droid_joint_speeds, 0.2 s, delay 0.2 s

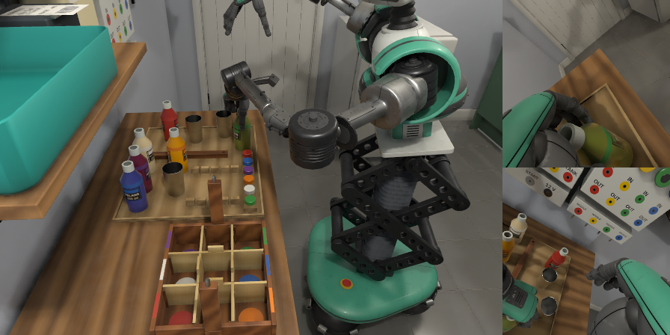R joints 126 25 -76 100 -99 100 -107, 484 -3 371, 0 0 -100, 100 0 0, 96, tips 15 -12 123, 21 106 124, 4 106 125, -13 107 122, -28 104 102. L joints 87 47 -77 104 96 -61 -24, 495 57 108, 0 1 -100, -22 98 1, 45, tips 15 -17 124, 24 -77 125, 6 -77 125, -10 -41 58, -21 -40 52. Torso joints 193. Base. Camera 299 1026 641, 14 -80 -58, -99 -17 0

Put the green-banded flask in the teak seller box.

[0.00, -0.01, 0.00, 0.00, 0.00, 0.00, 0.00, 0.00, 0.000, 0.000, 0.000, 0.000, 0.000, 0.000, 0.000, 0.000, 0.000, 0.000, 0.000, 0.000, 0.000, 0.000, 0.000, 0.07, 0.32, 0.22, 0.07, 0.28, -0.27, -0.19, 0.68, 0.000, 0.000, 0.000, 0.000, 0.000, 0.000, 0.000, 0.000, 0.000, 0.000, 0.000, 0.000, -0.003, -0.008, -0.007, 0.000, 0.000, 0.000, 0.00]
